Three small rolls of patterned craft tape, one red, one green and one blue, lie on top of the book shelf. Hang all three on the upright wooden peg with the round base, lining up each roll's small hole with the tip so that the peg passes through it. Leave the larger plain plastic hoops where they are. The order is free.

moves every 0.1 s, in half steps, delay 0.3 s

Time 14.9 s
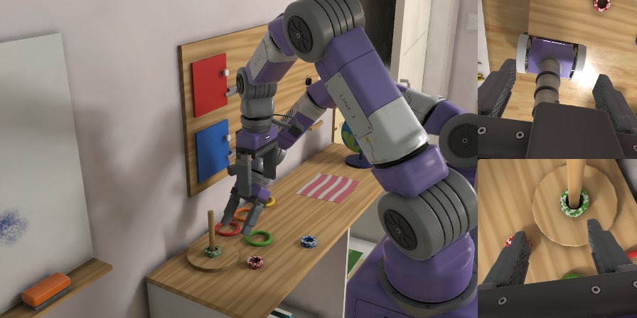C522 R497678557458581459430499571068e568578557 L510626513500600500555500583094e533530452

R522534469500486500500
R510524485
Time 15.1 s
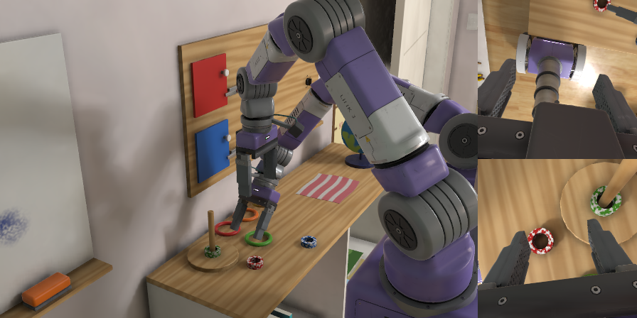C522 R503679549463581454422500562068e570575557 L510626512500600500555500583094e533530452

R505512493
hold
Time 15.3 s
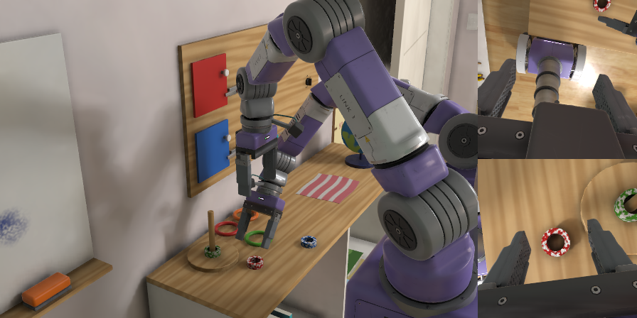C522 R507683544467581451417500556068e570576558 L510626513500600500555500583094e533530452

hold
hold
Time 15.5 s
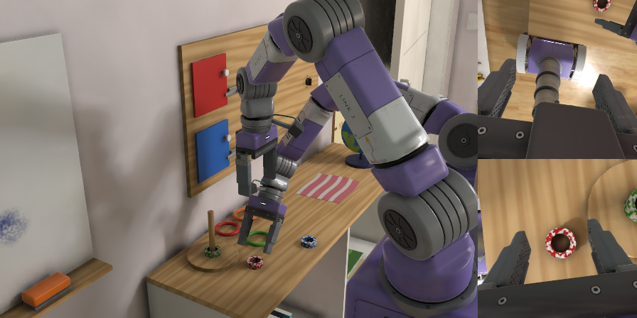C522 R507685543467581451417500555068e570578558 L510626513500600500555500583094e533530452

R498512499
R498524499
R498536499
